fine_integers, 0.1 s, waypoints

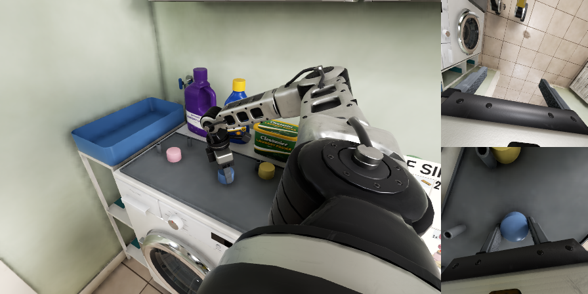R 309 -573 33, -14 -13 -98, -67 74 0, 53. L 379 140 451, 0 0 -100, 0 100 0, 110. Base. Head -63 34. Camera 80 -79 512, 37 -74 -56, -89 -45 0
30942,-57285,3328,10618,-27679,1043,5323,37875,13991,45085,-6,31400,-8,11000,0,0,0,-11010,6003

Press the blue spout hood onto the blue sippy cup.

30674,-57421,4629,10586,-27686,1055,3970,37880,13994,45081,-6,31401,-8,11000,30,0,1,-10958,5996
